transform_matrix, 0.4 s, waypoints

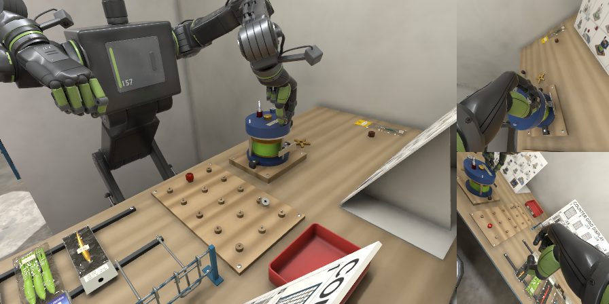R 384 -241 233, 0 0 -100, 91 42 0, 13, tips 18 27 106, 18 67 108, 6 43 74, -10 40 66, -22 39 60. L 539 157 148, 0 1 -100, 27 -96 -1, 8, tips 16 -34 124, 24 -57 125, 6 -58 125, -10 -43 56, -22 -42 51. Base. Camera 919 -343 408, -67 55 -49, 66 75 -7
right matrix: -0.419 0.908 0.004 0.384 0.908 0.419 0.004 -0.241 0.002 0.005 -1.000 0.233; gripper: 0.013; thumb: 0.018 0.027 0.106; index: 0.018 0.067 0.108; middle: 0.006 0.043 0.074; ring: -0.010 0.040 0.066; little: -0.022 0.039 0.060
left matrix: 0.962 0.272 -0.001 0.539 0.272 -0.962 0.005 0.157 0.000 -0.005 -1.000 0.148; gripper: 0.008; thumb: 0.016 -0.034 0.124; index: 0.024 -0.057 0.125; middle: 0.006 -0.058 0.125; ring: -0.010 -0.043 0.056; little: -0.022 -0.042 0.051
base: 0.000 0.000 0.000

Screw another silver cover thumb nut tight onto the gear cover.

right matrix: -0.419 0.908 0.003 0.384 0.908 0.419 0.004 -0.241 0.002 0.005 -1.000 0.233; gripper: 0.014; thumb: 0.018 0.026 0.106; index: 0.017 0.068 0.108; middle: 0.006 0.044 0.074; little: -0.021 0.039 0.059
left matrix: 0.937 -0.350 0.001 0.539 -0.350 -0.937 -0.001 0.157 0.001 0.001 -1.000 0.148; gripper: 0.000; thumb: 0.015 -0.049 0.119; index: 0.022 -0.049 0.122; middle: 0.006 -0.049 0.121
